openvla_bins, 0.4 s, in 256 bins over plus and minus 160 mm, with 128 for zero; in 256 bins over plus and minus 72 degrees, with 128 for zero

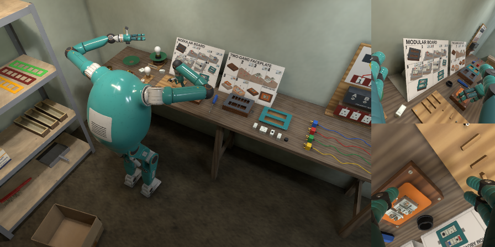R -36 -277 1981, 8 51 86, -46 -75 48, 94, tips 0 -58 146, 12 54 147, -12 52 147. L -317 -643 1974, 98 -7 16, 18 43 -88, 126, tips 0 75 145, 12 -74 147, -12 -74 147. Base. Camera 2171, 0 -68 -73

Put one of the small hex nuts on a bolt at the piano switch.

65 122 148 117 156 177 132 128 136 128 128 116 118 128 116 117 128 128 128 128 128 128 255 128 128 128 128 128 128 128 128 128 128 128 128
